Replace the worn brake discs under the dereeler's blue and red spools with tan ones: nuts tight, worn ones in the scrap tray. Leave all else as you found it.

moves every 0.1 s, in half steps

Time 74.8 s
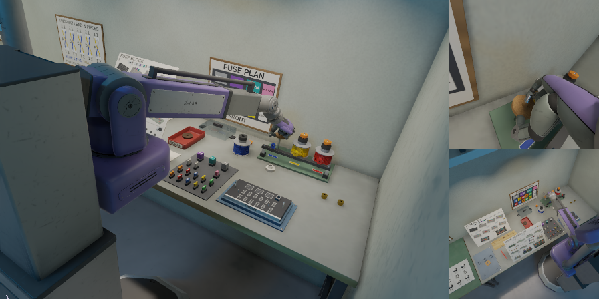C529 R574641545496594534599500512017t516521606i517575605m507533570r492528564l483531557e531589504

R499564498
R499560498
R499550498
R499536498
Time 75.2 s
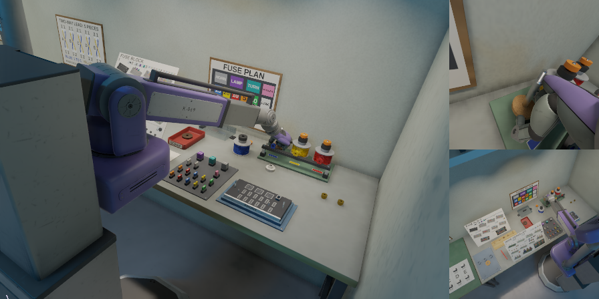C529 R574654545496594534599500512017t516521606i517575605m507533570r492528564l483531557e532600505

R499524498
R499512498
hold
hold
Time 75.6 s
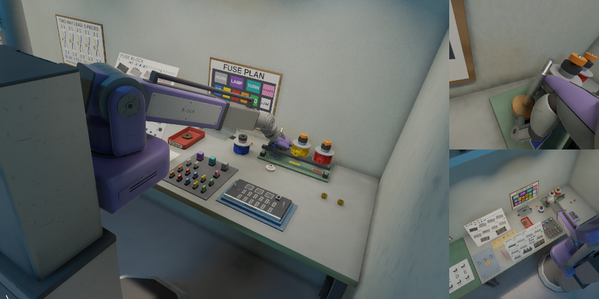C529 R574657545496594534599499512017t516521607i517575604m507533570r492528564l483531557e532603505

R499502498t500508498i502491497r500500499
R499500498t500501500i500500501r500500499l500500499
R499498498t500499500i500501500r499500500l499500500
R499492498r499500500l500500501
R500478500t499499501i499501500r500500501l500500501
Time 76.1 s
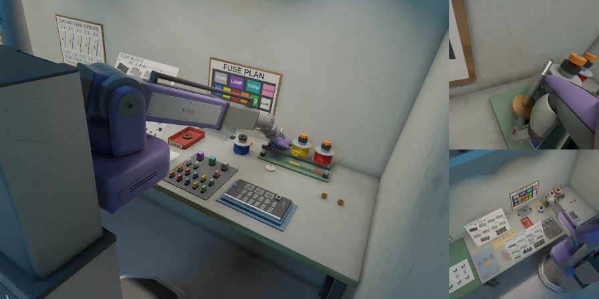C529 R574656544496594534599500512019t517520607i517576605m507533570r492528564l482531556e531602505

R500458500t500498501i500501500r501500500l501500500
R499434498t500498501i500502500
R500418497t500499500i500503500m500501508r500501505l500500506
R500408497t500499499m500501511r499501506l500500506
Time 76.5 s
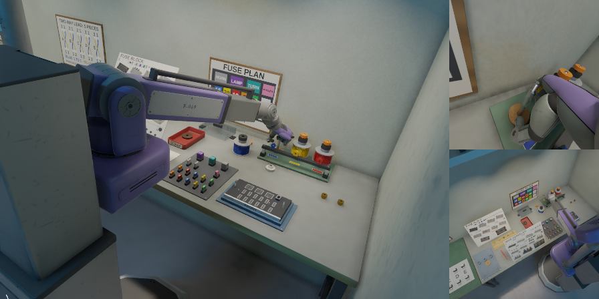C529 R574644544496594534599500512022t516518608i517578605m507533571r493528566l483530558e531592504

R500402500m500502512l500501510
R499402498m499503508r499500503l500501506
R496408491500504500500m499502506r500501503
R486444459500520500500m500502504r500501503l500501502
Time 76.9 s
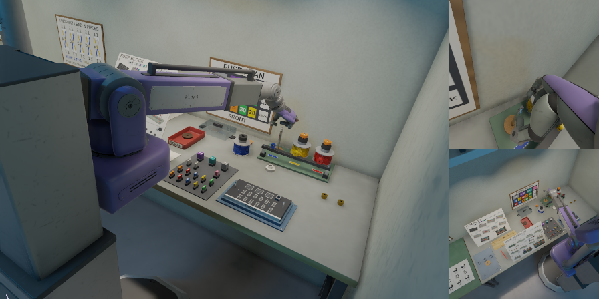C529 R574624544496594534599500511024t516518607i517579605m506535584r492530573l482531566e530575503

R475488425500536500500m500501503r500501503l500501502
R468534408500544500500r499501503l500501502
R465564405500548500500r499501503l500501502
R465576405500548500500l500501502
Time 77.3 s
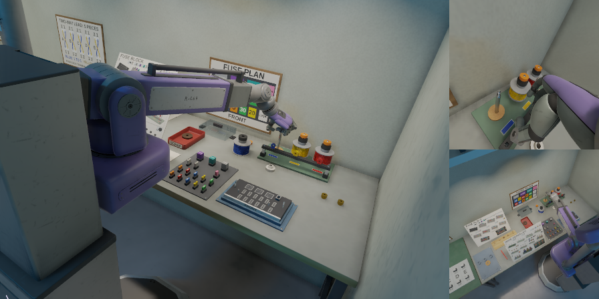C529 R568628526506594534598500481025t516518607i517579605m506536587r491531577l482532568e519578494

R466576406500546500500
R472576422497538500500l500500502
R479574442497530500500
R487564468498518501500
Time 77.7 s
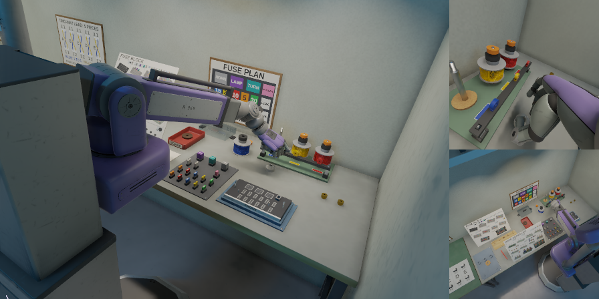C529 R563644510516594531589500455025t516518607i517579605m506536587r491531578l482532570e511591488

R494546485498508501500
R498524494
hold
hold
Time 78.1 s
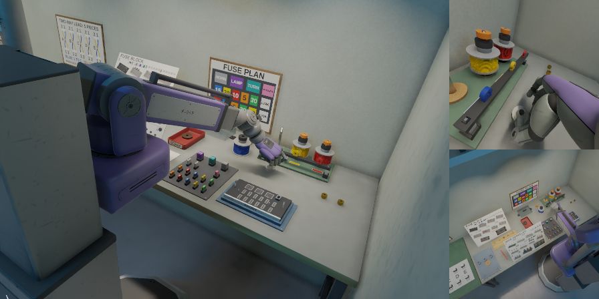C529 R562650508516594530588500452025t516518607i517579605m506536587r491531578l482532570e511596487

hold
hold
R500514500
R499528498
R499536498
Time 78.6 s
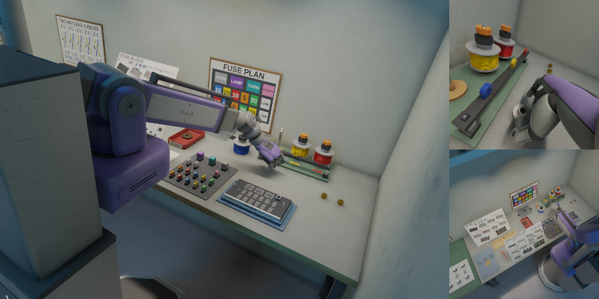C529 R562653508516594530588500452025t516518607i517579605m506536587r491531578l482532570e511598488

R499536498
R499530498
R499522498
hold
